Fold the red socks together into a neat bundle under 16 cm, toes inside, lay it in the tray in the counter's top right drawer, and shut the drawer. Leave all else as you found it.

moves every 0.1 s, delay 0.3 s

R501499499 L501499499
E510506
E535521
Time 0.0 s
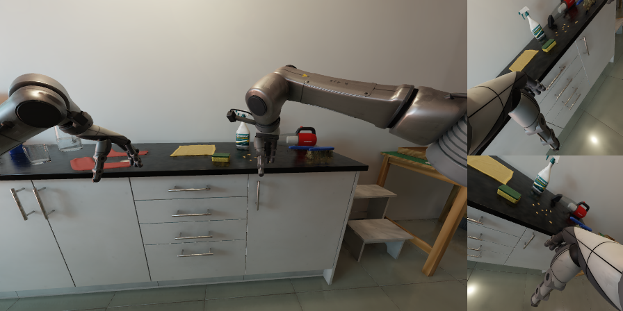C517 R520550369500600500532500595104t509490633i525612635m507613635r489613631e582515294 L410550358500600500468500405104t509510633i525388635m506387635r489387631e355555284 E519517

R500499498 E567540
E593555
L500499498 E600559
E586550
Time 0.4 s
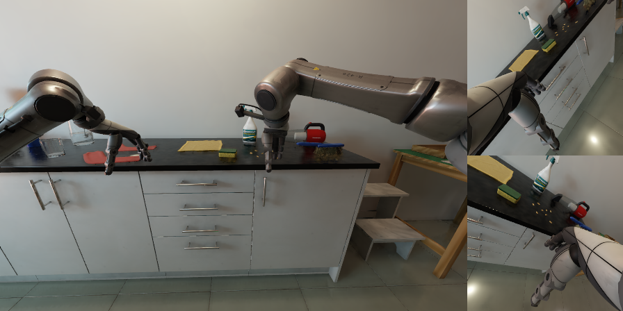C521 R536548365500600500543501590104t509490633i525612635m507613635r489613631e589513283 L426548367500600500457500410104t509510633i525388635m506387635r489387631e362553300 E525521

E555532
hold
hold
hold
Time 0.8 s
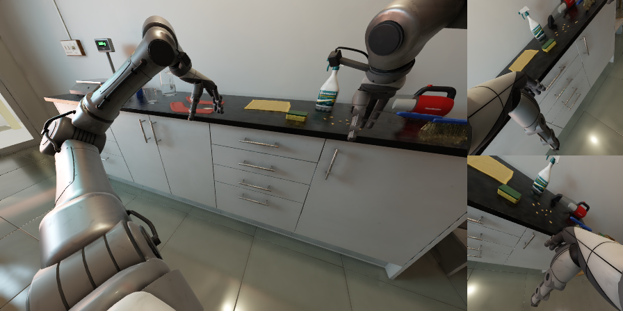C534 R585542341500600500573500569104t509490633i525612635m507613635r489613631e605507246 L483542383500600500427500431104t509510633i525388635m506387635r489387631e399548344 E547533

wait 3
L500498498
R500496498e499498502 L500495498e500496500
R500491498e499493502 L500490499e500491500
R500484498e499487502 L499485499e500486500
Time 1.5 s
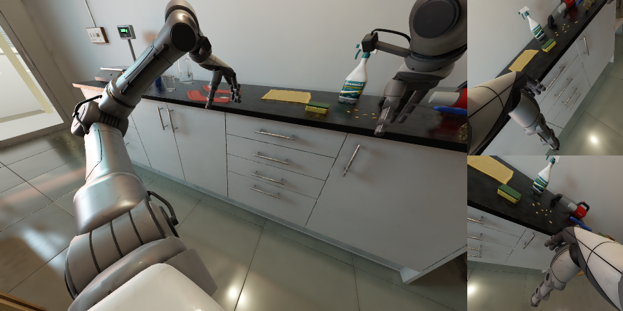C535 R589542338500600500575500566104t509490633i525612635m507613635r489613631e605507242 L488542383500600500425500434104t509510633i525388635m506387635r489387631e404547347 E549534

R500480498e499483502 L499480498e500481500
R500475499e498480502 L500475498e500476500
R500474499e498479502 L500474498e501475500
R499475498e498479502 L500475498e500476500
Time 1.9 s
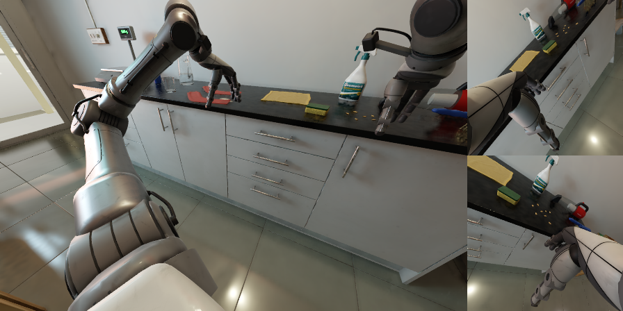C535 R589541338500600500575500566104t509490633i525612635m507613635r489613631e605506242 L488541383500600500425500434104t509510633i525388635m506387635r489387631e404545347 E549534

R499478498e499480502 L500477499e500478500
R500478498e499480502 L500478499e500478500
R500480499e500481502 L500479499e500480500
R500479499e500480502 L500479498e500479500
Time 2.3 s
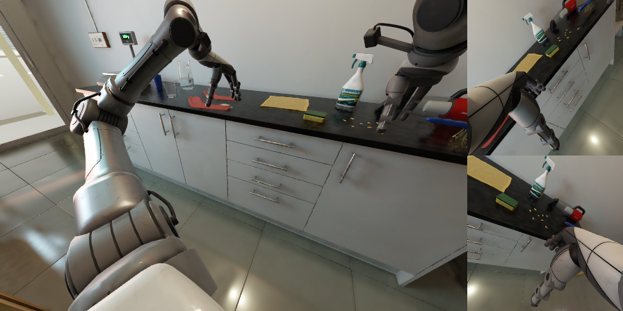C535 R589540338500600500575500566104t509490633i525612635m507613635r489613631e605505242 L488540383500600500425500434104t509510633i525388635m506387635r489387631e404544347 E549534

R500476498e499478502 L499476498e500477500
R500475498e499478501 L499475498e500476500
R500476498e499479502 L500476498e500476500
R500478498e499480502 L500477498e500477500
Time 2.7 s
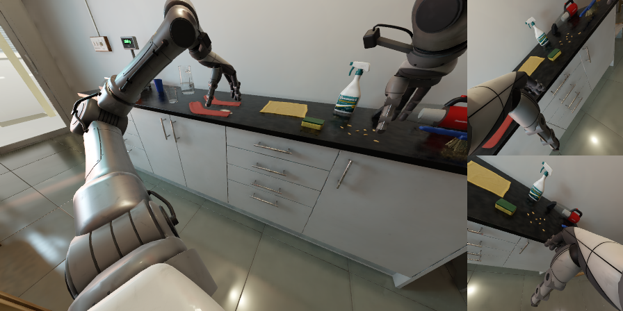C535 R589541338500600500575501566104t509490633i525612635m507613635r489613631e605505242 L488540383500600500425500434104t509510633i525388635m506387635r489387631e404544347 E549534

R500480498e499481502 L500479499e500480500
R500480498e499481502 L500480499e500480500
R500479499e499481502 L500480498e500480500
R499478499e499481502 L500478498e500479500
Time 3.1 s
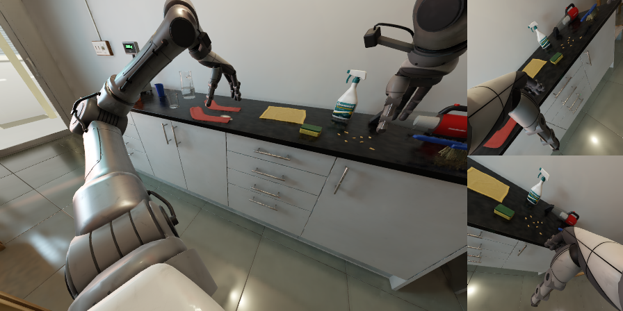C535 R589540338500600500575500566104t509490633i525612635m507613635r489613631e605505242 L488540383500600500425500434104t509510633i525388635m506387635r489387631e404544347 E549534

R499478498e499481502 L500477498e500479500
R500479498e500481502 L499479498e500479500
R500480498e500481502 L499480498e499480500
R500483498e501482502 L500482498e499482500
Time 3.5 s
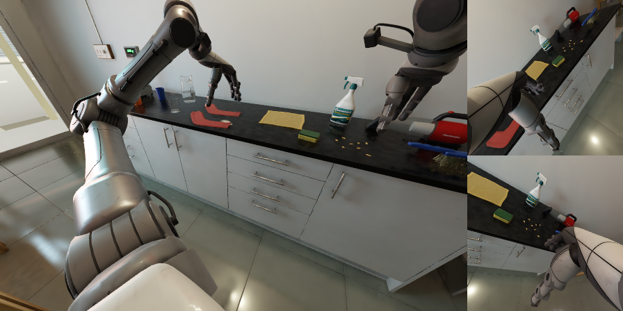C535 R589540338500600500575500566104t509490633i525612635m507613635r489613631e605505242 L488540383500600500425500434104t509510633i525388635m506387635r489387631e404544347 E549534

R500487498e501486502 L500487498e500487500
R500492498 L500493498
hold
R500499499
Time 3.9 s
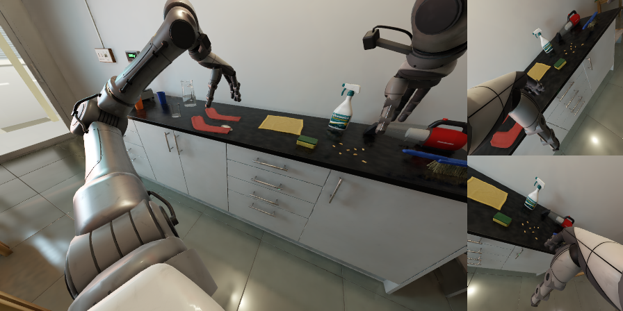C535 R589542338500600500575500566104t509490633i525612635m507613635r489613631e605506242 L488541383500600500425500434104t509510633i525388635m506387635r489387631e403546347 E549534

hold
hold
hold
hold
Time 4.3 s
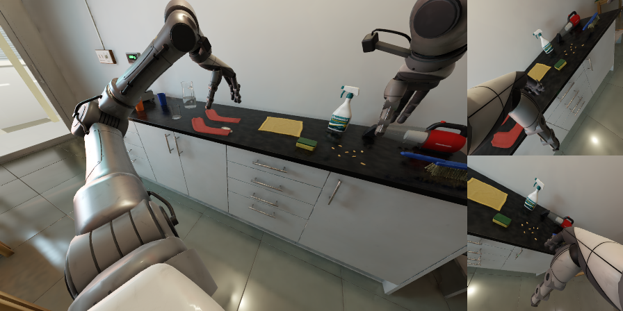C535 R589542338500600500575501566104t509490633i525612635m507613635r489613631e605507242 L488542383500600500425500434104t509510633i525388635m506387635r489387631e403547347 E549534

R498500499501500502500
R496503499501500505500
R493506500501500508500e503506501
R490508501502500511500e504507501
R486509502503500515500e506510501
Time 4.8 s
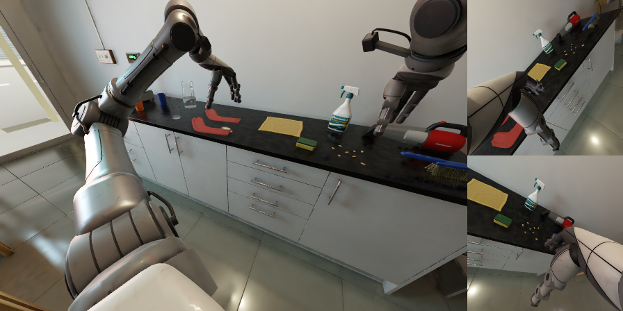C535 R588543338496600500575502566104t509490633i525612635m507613635r489613631e606508242 L488542383500600500425500434104t509510633i525388635m506387635r489387631e404547347 E549534

R483510502503500519500e508513501
R481509503503501522500e509515501
R479507504504503526500e511518500
R478504505504505529500e512521499
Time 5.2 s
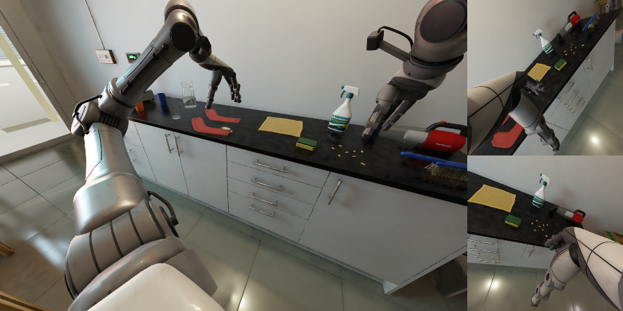C535 R581547340476597503573516567104t509490633i525612635m507613635r489613631e609511241 L488542383500600500425500434104t509510633i525388635m506387635r489387631e404547347 E549534

R478500505504506533500e513523498
R480494506504508537500e514525497
R484488507503510540500e514526497
R490481509502512542500e514529496
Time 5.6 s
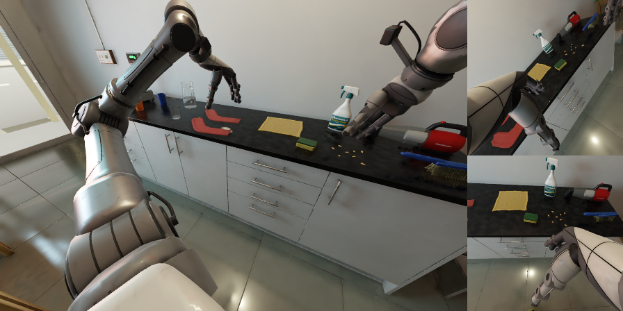C535 R570548343440579511565541564104t509490633i525612635m507613635r489613631e614519240 L488542383500600500425500434104t509510633i525388635m506387635r489387631e403547347 E549534

R496475510501514545500e514530495
R503469511499516548500e513530494
R511464511497516549500e512529493
R517461510495516550500e510526495
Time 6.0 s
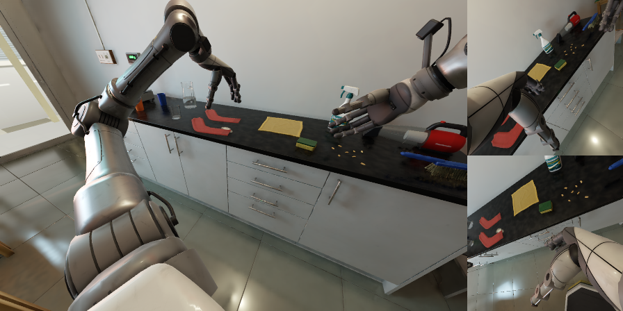C535 R564539348409532526541572556104t509490633i525612635m507613635r489613631e620530238 L488542383500600500425500434104t509510633i525388635m506387635r489387631e403547347 E549534

R521459509492514551500e508521494
R521459508489512552500e505517498
R520459507487509551500e503515500
R518462506484506550500e502510499
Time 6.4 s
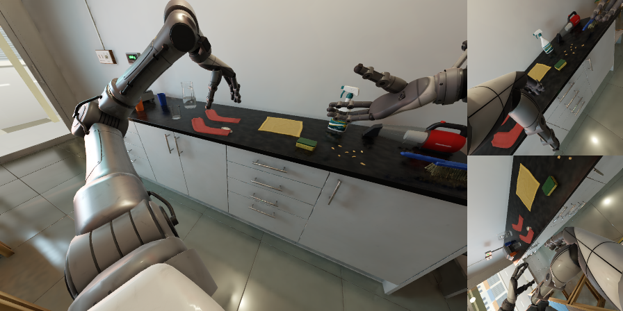C535 R571521354417470547492589544104t509490633i525612635m507613635r489613631e624539235 L488542383500600500425500434104t509510633i525388635m506387635r489387631e403547347 E549534

R515467506482502551500e500505502
R513474508479500550500e499502502
R511484510476498549500e498501504
R509494511473497549500e498499504
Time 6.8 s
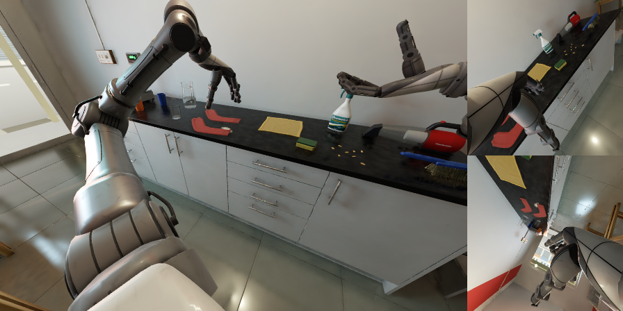C535 R580504358458436565434570527104t509490633i525612635m507613635r489613631e625542234 L488542383500600500425500434104t509510633i525388635m506387635r489387631e403547347 E549534

R507506512471496548500e499500502
R502516512469494547500e498499504
R497526512467493546500e498500503
R492535510464493544500e498499503
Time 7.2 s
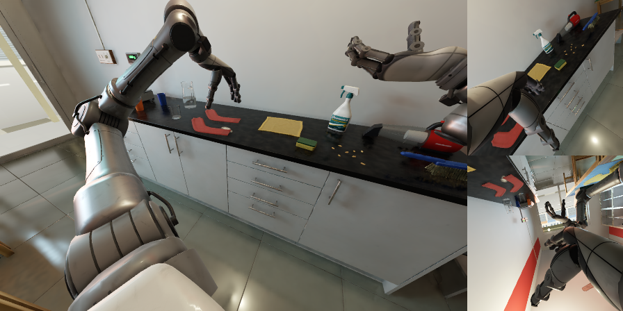C535 R586502365497452588401516506104t509490633i525612635m507613635r489613631e625541234 L488542383500600500425500434104t509510633i525388635m506387635r489387631e403547347 E549534

R492543508462495541500e499499501
R498552505460498538500e500500500
R513560501458503531500e502502496
R533561495460508520500e504503493
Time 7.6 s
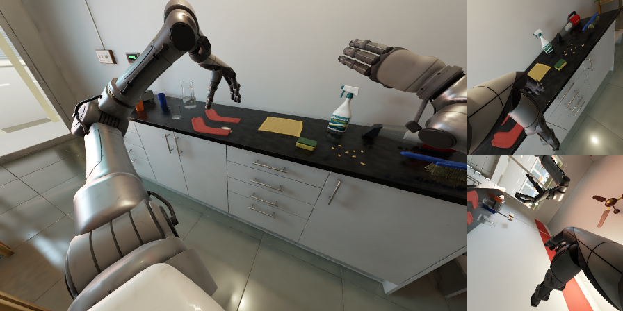C535 R585519371504504600411454505104t509490633i525612635m507613635r489613631e625541235 L488542383500600500425500434104t509510633i525388635m506387635r489387631e403547347 E549534

R548556488465510509500e505505492
R559549482469510501500e505509492
R562543475472508498500e504507495
R561540469474506497500e504508493
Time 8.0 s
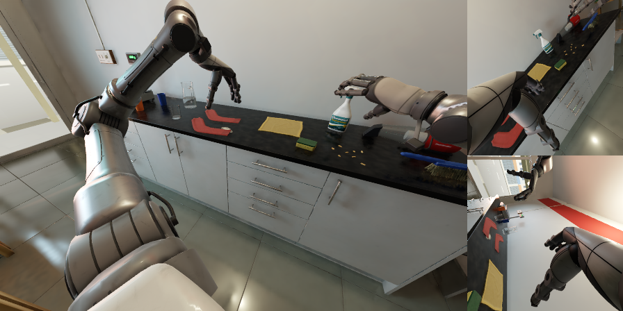C535 R597547370503558582432441544104t509490633i525612635m507613635r489613631e627543232 L488542383500600500425500434104t509510633i525388635m506387635r489387631e403547347 E549534

R557537464476504497500e504509494
R550533460477503498500e504507496
R543531457478501499500e503506496
R537526457480499500500e501506495
